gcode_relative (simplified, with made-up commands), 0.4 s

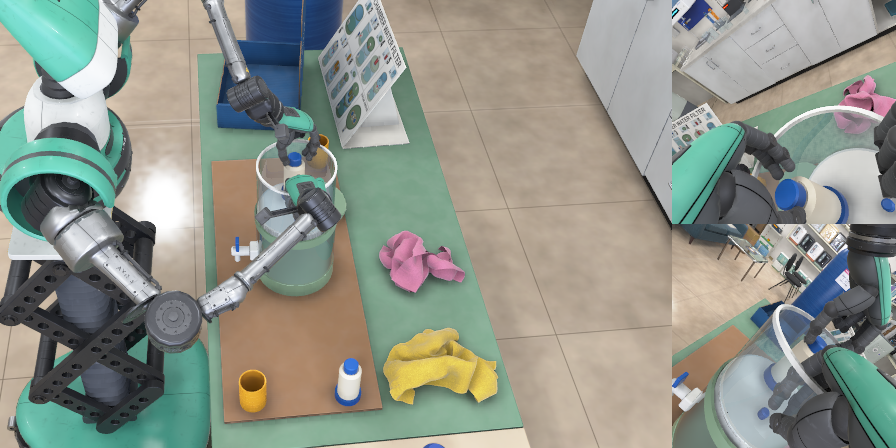R 450 -73 281, -1 28 -96, -15 95 28, 0, tips 14 39 124, 24 54 124, 3 49 124, -12 51 121, -27 62 109. L 461 47 326, 0 1 -100, -90 -43 0, 34, tips 15 -21 124, 24 -71 126, 7 -71 125, -10 -40 66, -21 -39 60. Base. Camera 347 -1291 1536, 11 68 -72, 99 -10 5

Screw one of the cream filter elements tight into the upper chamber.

T1 M100 (index) -0.3 -1.8 -1.0
T1 M100 (middle) 0.5 0.3 0.4
T2 G91 G1 X1.2 Y1.0 Z-0.3 A0.0 B0.0 C0.0 S32.6
T2 M100 (thumb) -0.6 -1.2 0.1
